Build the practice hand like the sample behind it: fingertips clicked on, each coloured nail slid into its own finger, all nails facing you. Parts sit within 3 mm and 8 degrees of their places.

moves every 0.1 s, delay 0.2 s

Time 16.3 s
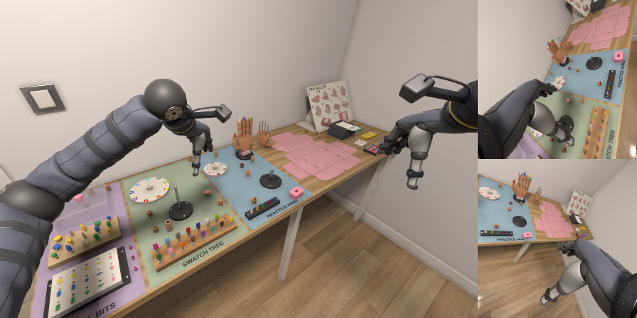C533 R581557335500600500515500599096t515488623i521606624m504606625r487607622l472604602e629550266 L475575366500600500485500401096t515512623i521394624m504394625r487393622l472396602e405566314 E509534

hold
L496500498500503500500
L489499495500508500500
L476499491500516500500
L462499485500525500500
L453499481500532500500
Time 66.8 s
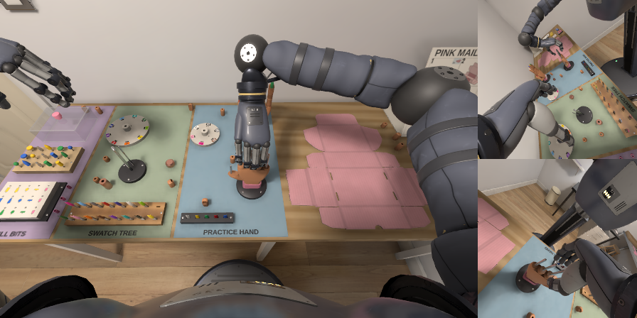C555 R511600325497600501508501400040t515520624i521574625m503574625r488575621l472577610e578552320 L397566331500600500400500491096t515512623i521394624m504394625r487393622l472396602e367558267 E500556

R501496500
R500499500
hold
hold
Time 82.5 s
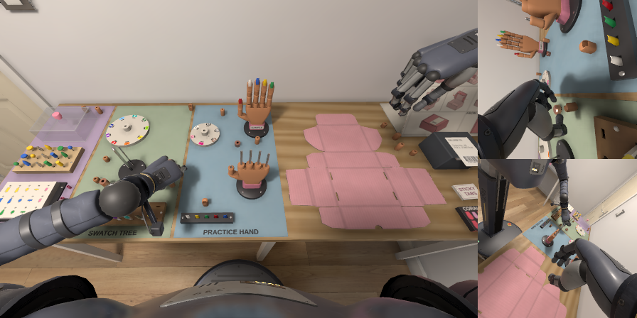C555 R591568332499600500400499491023t515528625i524565626m506566626r491540566l479539559e635543266 L445636327464582544423500436016t517475607i517431607m506456574r490460566l479461559e373588254 E500556

R509498501500504499500
hold
R500499500500500500500
R499500500
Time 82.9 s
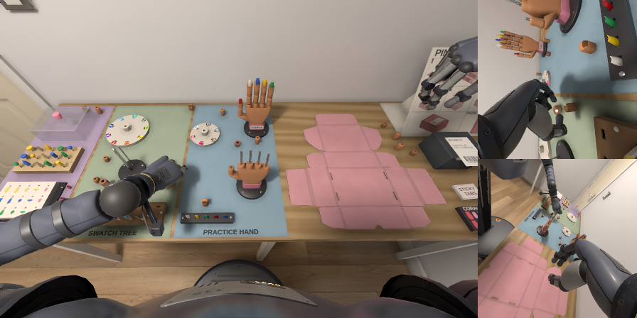C555 R602566333500600500400500508023t515528625i524565626m506566626r491540566l479539559e636543262 L445636327464582544423500436016t517475607i517431607m506456574r490460566l479461559e373588254 E500556

R499500500 L500501500
L499504500500500501500
L499508500
L499514500501501500500
L499518500t500499499
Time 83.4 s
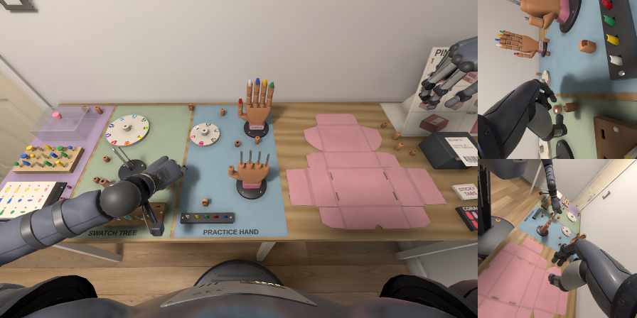C555 R602566333500600500400500508023t515528625i524565626m506566626r491540566l479539559e636543262 L445637327463582544423500436016t517475607i517431607m506456574r490460566l479461559e373588254 E500556

L499516500t500497499i500502500m500500499r500500499l500500499
L500510500t500498500m500500499r499500500l500500501
L500505500t500498500r500500499l500500499
L500501500t500501500i500500501m500500501r500500501l500500501
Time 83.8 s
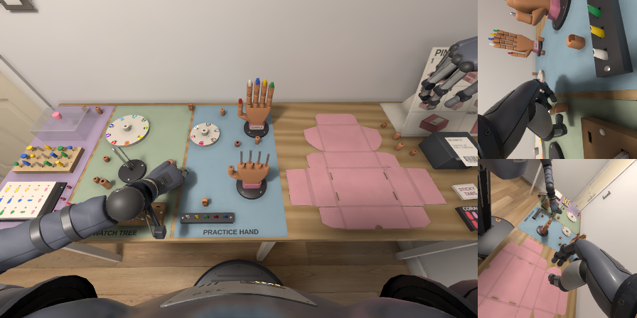C555 R602566333500600500400500508023t515528625i524565626m506566626r491540566l479539559e636543262 L444643328464582545422500437015t517474606i517432607m506456574r490460566l479461559e374590252 E500556

Lt500499499i500502499m500500499r500500499l500500499
Lt500497500i500504500m500500501r500500501l500500501
Li501505500
Lt500496501i500504501
Lt500501500i500500499
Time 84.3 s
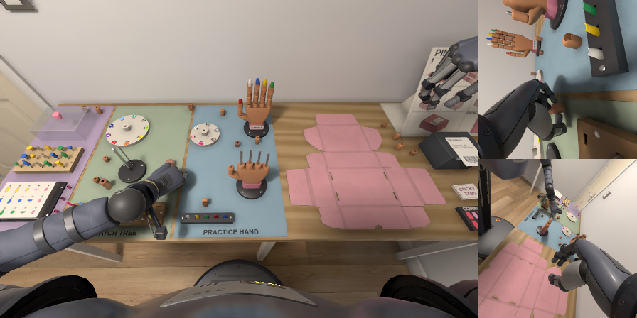C555 R602566333500600500400500508023t515528625i524565626m506566626r491540566l479539559e636543262 L444645327464582545422500437011t517472606i518435607m506456573r490460566l479461559e374591252 E500556

Lt500499499i500501499m500500498r500500498l500500498
Lm500500497r500500497l501500497
Lt500497499i500502500m500500497r500500497
Li501502500m500500497r500500497l501499497
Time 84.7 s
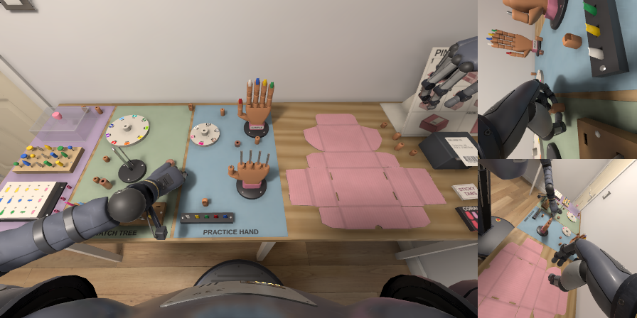C555 R602566333500600500400500508023t515528625i524565626m506566626r491540566l479539559e636543262 L444645328464582545422500437009t517471606i518437607m506456574r490460566l478461560e374591252 E500556

Li500502500m500500497r500500497
Lt501498500m500500497
Li500503500r500499498l500500498
Li501503499m500500498
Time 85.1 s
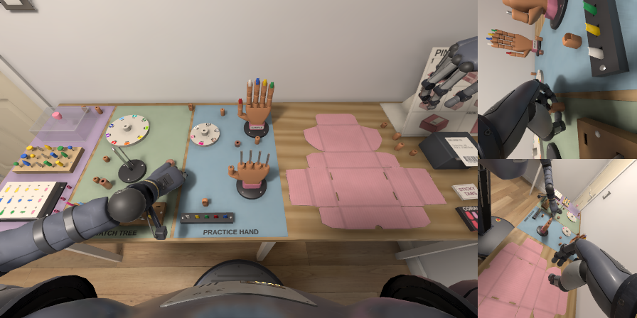C555 R602566333500600500400500508023t515528625i524565626m506566626r491540566l479539559e636543262 L444645328464582545422500437006t517468606i518439607m506456569r490460562l479460555e374591252 E500556

Lt500497499
L500499500i501503499r500499499
L500493500i500503499l500499500
L500484500
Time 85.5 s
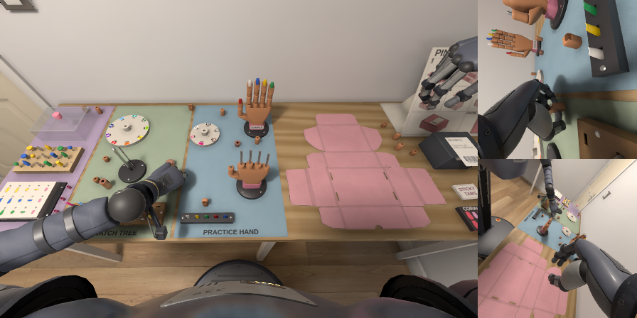C555 R602566333500600500400500508023t515528625i524565626m506566626r491540566l479539559e636543262 L444645328464582545422500437006t518468606i518439608m506456567r490459560l479460554e374591252 E500556

L500470500
L502461500500502500500
L508462499500510500500
L515468498500520500500
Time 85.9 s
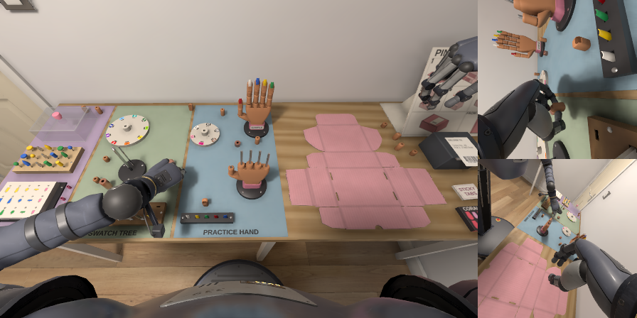C555 R602566333500600500400500508023t515528625i524565626m506566626r491540566l479539559e636543262 L444637328464582545422500437005t518468606i518439608m506456567r490458560l478459554e373588253 E500556

L521477497499529500500
L524485497499534501500
L525489498500536500500
L526491499500536499500
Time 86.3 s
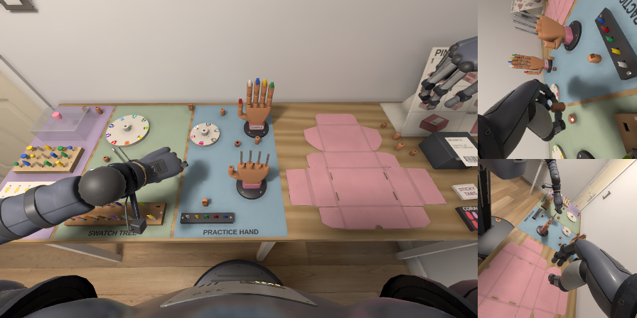C555 R602566333500600500400500508023t515528625i524565626m506566626r491540566l479539559e636543262 L451623327477582553408500460005t518468606i518439608m506456567r490458560l478459554e369578256 E500556

L526492500499536499500
L527492500499536500500
L527492501500537499500
L528492500500537499500
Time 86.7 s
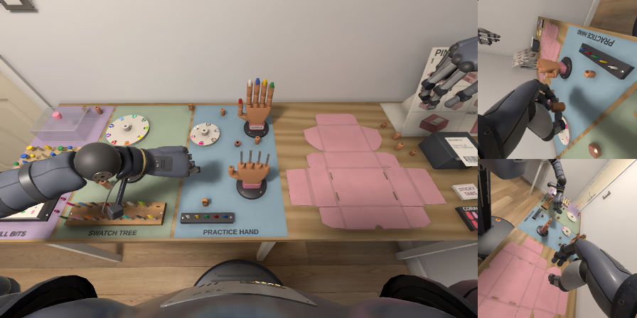C555 R602566333500600500400500508023t515528625i524565626m506566626r491540566l479539559e636543262 L463619326507582557401499513005t518468606i518439608m506456567r490458560l478459554e369573263 E500556

L528491500499537500500
L528491500499537500500
L528491501500537499500
L528491502500536500500
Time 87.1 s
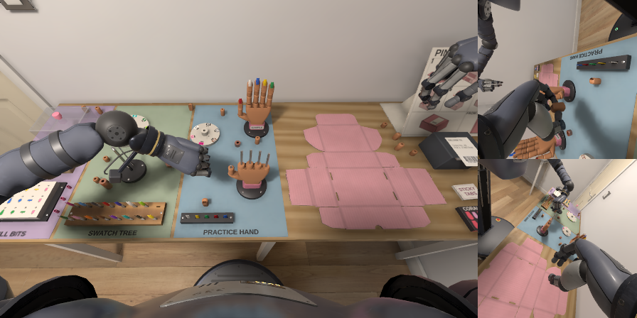C555 R602566333500600500400500508023t515528625i524565626m506566626r491540566l479539559e636543262 L476616326535582545422499563005t518468606i518439608m506456567r490458560l478459554e377577278 E500556

L528491502500536500500
L528492501500535500500
L523495501500528501500e542495532
L517498501500520501500e532495522
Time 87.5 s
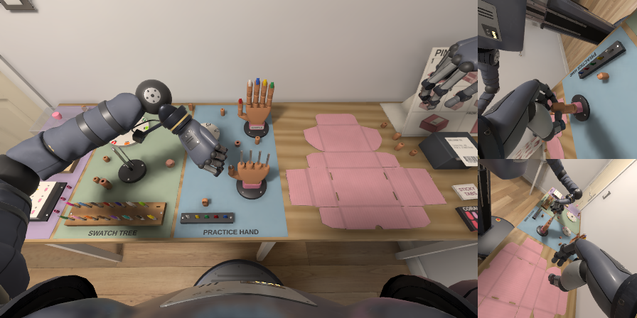C555 R602566333500600500400500508023t515528625i524565626m506566626r491540566l479539559e636543262 L489611326554582519467500594005t518468606i518439608m506456567r490458560l478459554e395581297 E500556

L508503500500511500500e517498511
L502506500
L499505500
L499504500
